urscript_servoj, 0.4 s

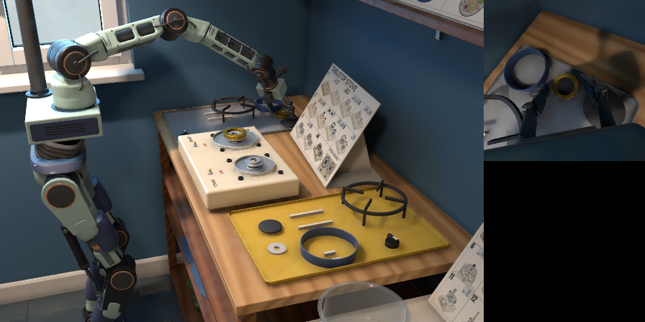R joints -19 76 -31 54 81 44 95, 801 185 860, 43 42 -80, 70 -71 0, 75. Torso joints 414. Base. Camera 50 -1770 1667, 26 86 -44, 96 -29 -1
servoj([-0.3374, 1.3241, -0.5371, 0.9508, 1.4188, 0.7668, 1.6610])
rq_move(117)
set_torso([0.414])
set_base([0.000, 0.000, 0.0000])

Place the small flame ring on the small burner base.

servoj([-0.3379, 1.3236, -0.5363, 0.9538, 1.4198, 0.7648, 1.6586])
rq_move(191)
